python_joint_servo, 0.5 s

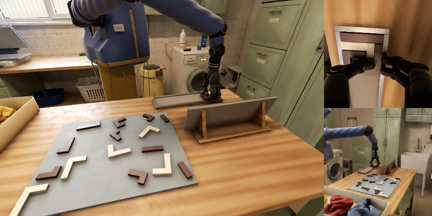R joints 100 -2 -114 85 -67 12 -158, 738 201 27, -1 0 -100, 91 -42 -1, 12, tips 0 -18 159, 15 16 160, -15 16 160. Torso joints 677. Camera 1202 -486 430, -69 51 -52, 60 80 -1
arm.servo_j([1.746, -0.032, -1.992, 1.485, -1.162, 0.214, -2.760])
arm.gripper.move(0.012)
arm.move_thumb(0.000, -0.018, 0.159)
arm.move_index(0.015, 0.016, 0.160)
arm.move_middle(-0.015, 0.016, 0.160)
torso.move(0.677)

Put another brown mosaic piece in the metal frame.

arm.gripper.move(0.019)
arm.move_thumb(0.000, -0.022, 0.159)
arm.move_index(0.015, 0.020, 0.160)
arm.move_middle(-0.015, 0.020, 0.160)
